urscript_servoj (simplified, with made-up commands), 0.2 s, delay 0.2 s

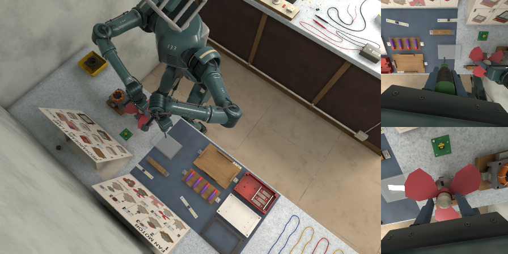R joints 107 -6 -108 86 -71 73 77, 382 106 134, 0 0 -100, 17 -99 0, 53. L joints 125 66 -98 106 111 -110 39, 388 331 320, 0 1 -100, -5 -100 -1, 29. Torso joints 367. Base. Camera 599 780 1422, -25 -31 -92, -77 64 0
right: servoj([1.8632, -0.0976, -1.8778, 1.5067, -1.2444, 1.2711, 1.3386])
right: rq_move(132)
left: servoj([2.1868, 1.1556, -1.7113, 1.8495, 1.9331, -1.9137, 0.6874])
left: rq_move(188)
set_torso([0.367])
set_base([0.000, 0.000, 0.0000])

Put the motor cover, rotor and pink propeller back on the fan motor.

right: servoj([1.8607, -0.0908, -1.8759, 1.5125, -1.2478, 1.2625, 1.3388])
right: rq_move(232)
left: rq_move(253)
set_base([0.000, 0.000, 0.0001])
